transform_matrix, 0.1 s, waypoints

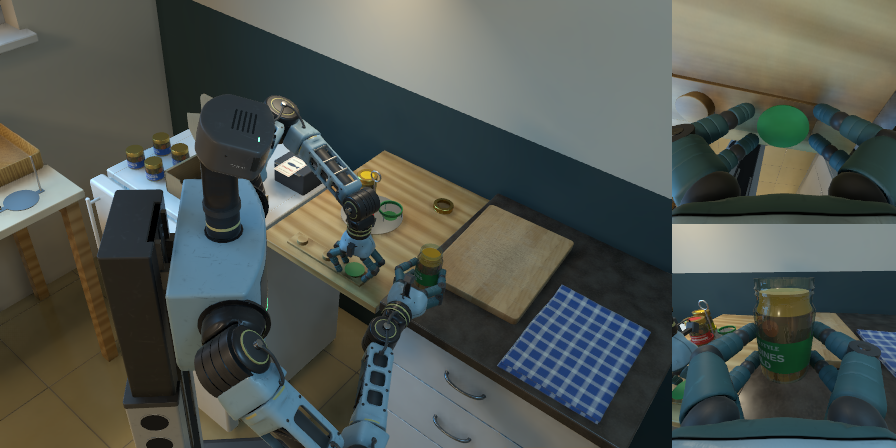R 482 120 163, 59 81 0, 81 -59 0, 49, tips 18 -32 130, 19 34 131, -19 34 131, -19 -32 131. L 349 285 13, 0 0 -100, 84 -54 0, 54, tips 19 35 118, 19 -35 118, -19 -35 118, -19 35 118. Base. Camera 135 -880 1158, 10 76 -64, 99 -9 5
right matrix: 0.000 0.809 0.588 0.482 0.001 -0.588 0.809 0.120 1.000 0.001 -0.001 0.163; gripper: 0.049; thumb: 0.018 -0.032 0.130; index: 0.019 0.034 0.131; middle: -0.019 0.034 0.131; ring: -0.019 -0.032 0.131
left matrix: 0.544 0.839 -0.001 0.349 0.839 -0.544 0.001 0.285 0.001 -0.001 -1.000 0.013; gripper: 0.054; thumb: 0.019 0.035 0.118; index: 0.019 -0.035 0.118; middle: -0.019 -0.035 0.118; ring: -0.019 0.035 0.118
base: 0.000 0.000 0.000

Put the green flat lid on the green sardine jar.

right matrix: -0.001 0.809 0.587 0.481 0.000 -0.587 0.809 0.120 1.000 0.001 0.000 0.163; gripper: 0.034; thumb: 0.018 0.008 0.112; index: 0.019 -0.024 0.094; middle: -0.019 -0.024 0.094; ring: -0.019 0.023 0.095
left matrix: 0.544 0.839 0.003 0.349 0.839 -0.544 0.003 0.285 0.004 0.001 -1.000 0.013; gripper: 0.051; thumb: 0.019 0.031 0.115; index: 0.019 -0.031 0.115; middle: -0.019 -0.031 0.115; ring: -0.019 0.031 0.115
